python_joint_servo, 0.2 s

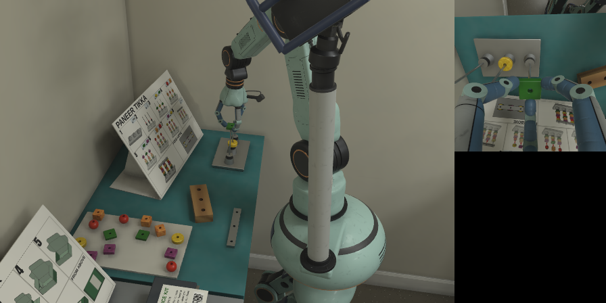R joints 34 7 121 7 45 -112, 314 -214 180, 1 0 -100, 28 96 0, 34, tips 0 -26 146, 21 14 147, -20 12 146. Torso joints 269. Base. Camera -152 996 978, 30 -76 -58, -92 -39 4
arm.servo_j([0.592, 0.127, 2.103, 0.117, 0.787, -1.961])
arm.gripper.move(0.034)
arm.move_thumb(0.000, -0.026, 0.146)
arm.move_index(0.021, 0.014, 0.147)
arm.move_middle(-0.020, 0.012, 0.146)
torso.move(0.269)
base.move(0.000, 0.000, 0.000)

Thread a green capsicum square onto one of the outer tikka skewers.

arm.servo_j([0.591, 0.141, 2.107, 0.118, 0.769, -1.961])
arm.gripper.move(0.019)
arm.move_thumb(0.000, -0.017, 0.143)
arm.move_index(0.010, 0.005, 0.142)
arm.move_middle(-0.012, 0.008, 0.142)
